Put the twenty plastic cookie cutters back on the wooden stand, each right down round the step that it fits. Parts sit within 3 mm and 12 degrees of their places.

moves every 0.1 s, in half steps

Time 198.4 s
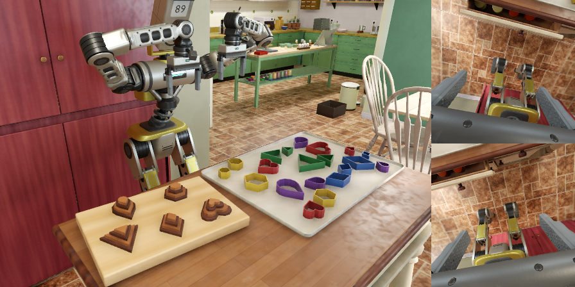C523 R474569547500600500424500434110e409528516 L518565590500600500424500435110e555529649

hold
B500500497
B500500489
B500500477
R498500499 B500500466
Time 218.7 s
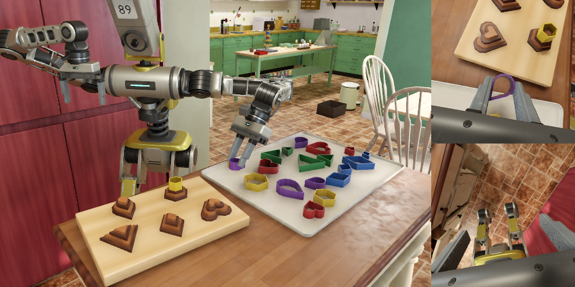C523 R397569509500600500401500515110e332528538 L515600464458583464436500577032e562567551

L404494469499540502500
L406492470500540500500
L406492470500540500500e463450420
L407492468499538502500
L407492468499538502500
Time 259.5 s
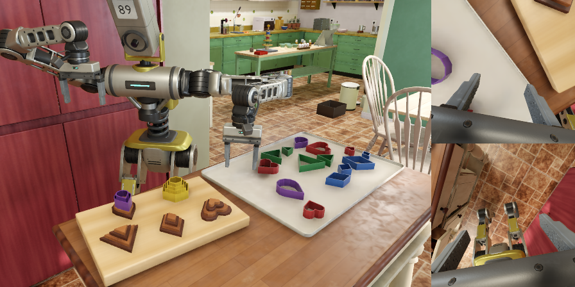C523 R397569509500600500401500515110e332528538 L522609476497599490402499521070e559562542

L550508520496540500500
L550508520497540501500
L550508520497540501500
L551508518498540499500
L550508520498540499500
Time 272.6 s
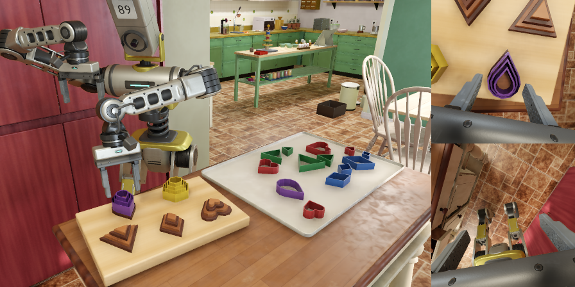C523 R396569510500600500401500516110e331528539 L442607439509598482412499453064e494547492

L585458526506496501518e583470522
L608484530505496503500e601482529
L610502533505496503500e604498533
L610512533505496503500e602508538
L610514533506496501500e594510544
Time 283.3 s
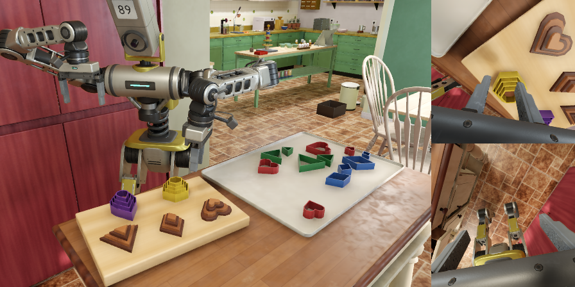C523 R396569510500600500401500516110e331528539 L490601461489599502479499402039e540546514

L587506540502460505500
L587506540502460505500
L588508538500462504500
L587508540500462504500
L587506540500460504500
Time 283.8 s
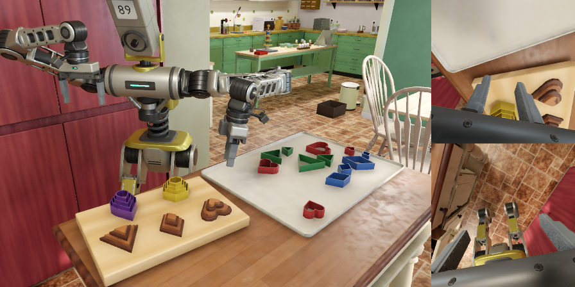C523 R396569510500600500401500516110e331528539 L513602472484599497516499401039e556556534

L587506540500460504500
L588506538500462504500
L588506538500462504500
L586506537498460504500
L585508539498460504500e505552563
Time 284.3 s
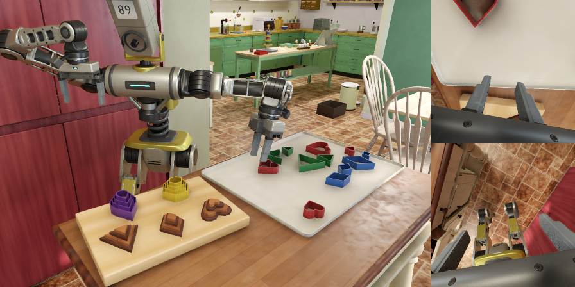C523 R396569510500600500401500516110e331528539 L535604481482598490547500412039e562569554

L587508540498460504500e501554563
L587508540497462505500e496550554
L587506540496462503500
L585506539496460503500
L588506538496460503500e493516546
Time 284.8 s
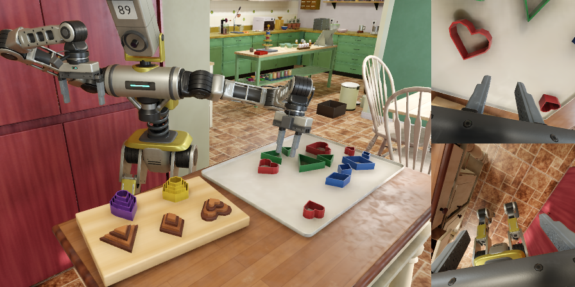C523 R396569510500600500401500516110e331528539 L560606493483596479578500438039e561582569

L588508538496460503500e494502548
L587508540495460502500e494498544
L587506540495462502500
L588506538495462502500
L588508538496460500500
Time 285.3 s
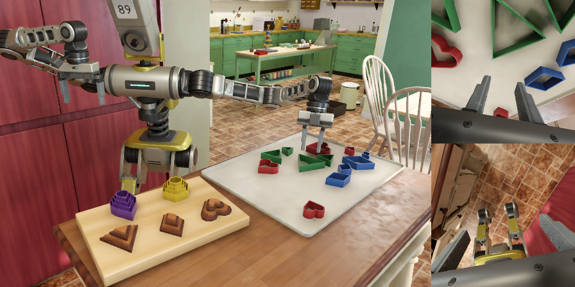C523 R396569510500600500401500516110e331528539 L584608504490595470595500469039e559583579

L585508539496460500500
L585506539496460500500e497506512
L587506540496460500500e497508505
L588506538494460499500
L588506538494460499500
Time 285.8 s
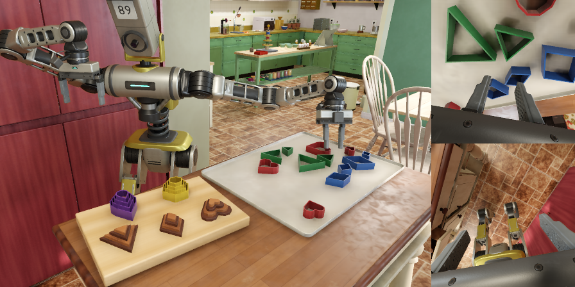C523 R396569510500600500401500516110e331528539 L607609514502593464600500506039e558584582

L587508540494462499500
L588506538495462497500
L586506537495460497500
L586508537495460496500e508496475
L586512537495460496500
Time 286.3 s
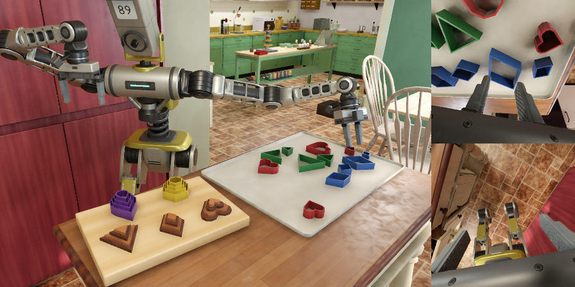C523 R396569510500600500401500516110e331528539 L630611525517591462591500541039e560582579

L583518536495462496500
L576524532497466496500
L552526521499478497500
L531522510499488497500
L513514504499494497500
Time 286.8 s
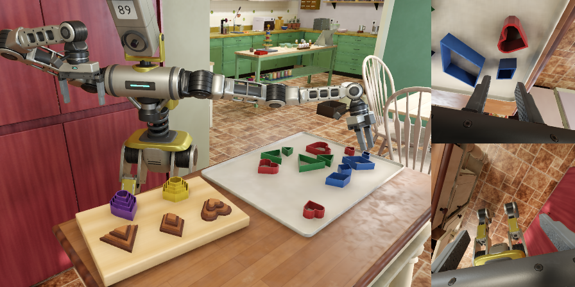C523 R396569510500600500401500516110e331528539 L644617531526590465580500560039e561578572

hold
hold
hold
L499508497
L499520497
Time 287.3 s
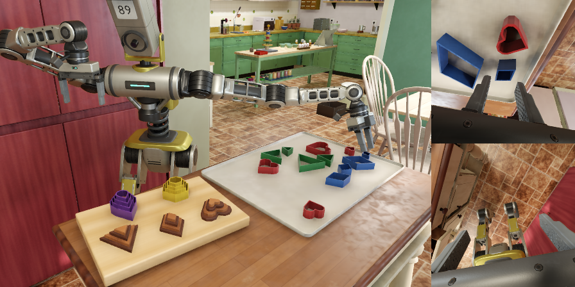C523 R396569510500600500401500516110e331528539 L644619531527590465580500560039e561579572

L499530497
L501534498
L500530500
L500520500
L499510502
